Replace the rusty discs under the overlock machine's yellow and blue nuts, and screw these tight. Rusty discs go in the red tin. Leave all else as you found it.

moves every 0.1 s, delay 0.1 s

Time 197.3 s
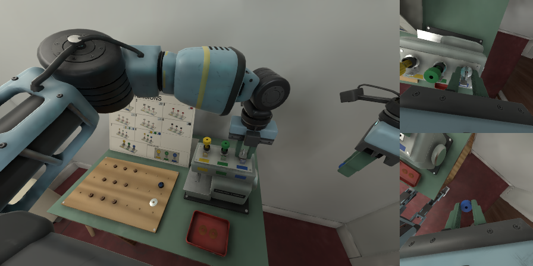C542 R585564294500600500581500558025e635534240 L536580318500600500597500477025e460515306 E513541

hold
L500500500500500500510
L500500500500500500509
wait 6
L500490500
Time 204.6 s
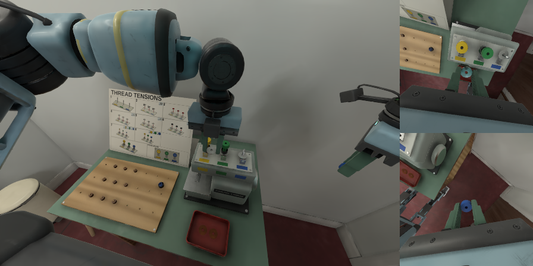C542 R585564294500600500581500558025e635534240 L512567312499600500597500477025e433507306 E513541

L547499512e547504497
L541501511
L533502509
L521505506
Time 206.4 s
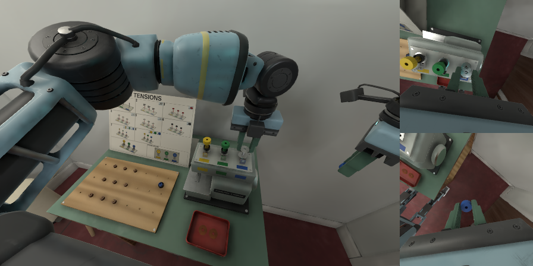C542 R585564294500600500581500558025e635534240 L536573318500600500597500477025e460513305 E513541

L500511500e500501500
L500512500
L500509500
L500507500
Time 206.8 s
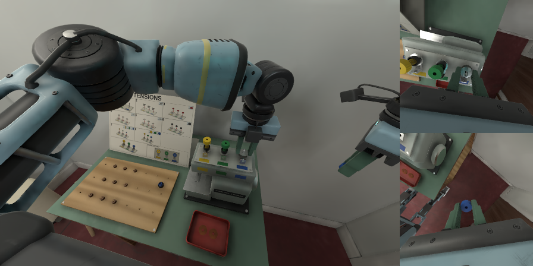C542 R585564294500600500581500558025e634534240 L536577318500600500597500477025e460514305 E513541

hold
hold
hold
hold
hold
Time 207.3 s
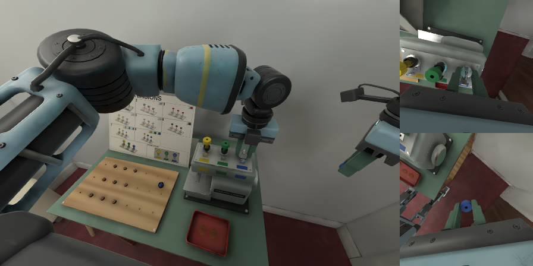C542 R585564294500600500581500558025e634533240 L536579318500600500597500477025e460515306 E513541

L500500500500500500510
L500500500500500500509
hold
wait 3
L500490500
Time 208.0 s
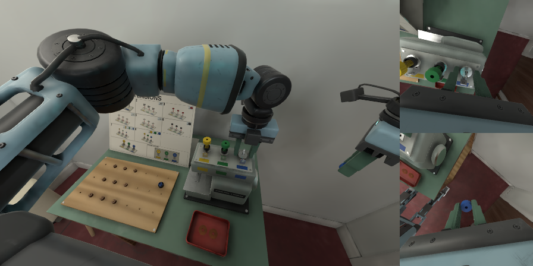C542 R585564294500600500581500558025e634533240 L536579318500600500597500477034e460515306 E513541

L499480500500500500497
L497474500
L493474500
L478480499
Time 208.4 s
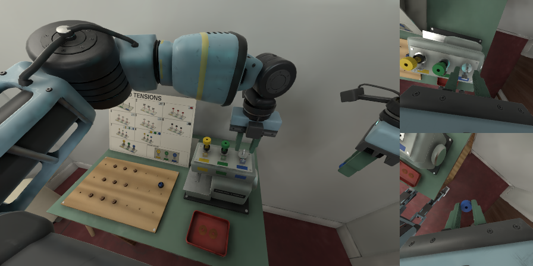C542 R585564294500600500581500558025e634533240 L535572318500600500597500477031e459512305 E513541

L462490498e462487503
L452496498
L448499498
L447503498
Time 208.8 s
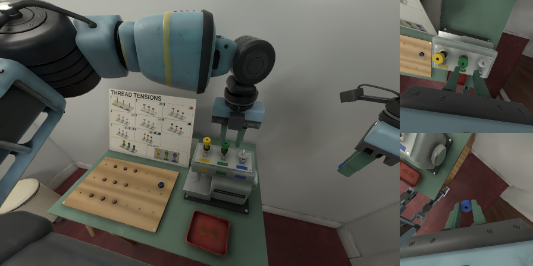C542 R585564294500600501581500558025e635534240 L521567317500600501597500477031e444508306 E513541

L448506498e449501497
L449513497e451505495
L451520497e454510494
L456528498e459513494
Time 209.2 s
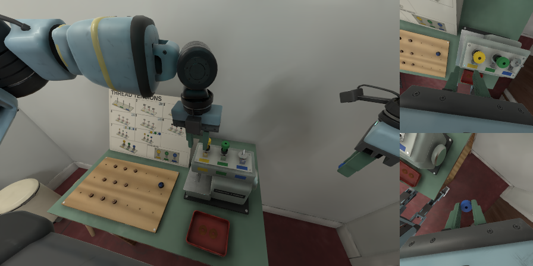C542 R585564294500600500581500558025e635534240 L498570316500600501597500477031e421509305 E513541

L461534498
L466540498
L470544499
L473545499
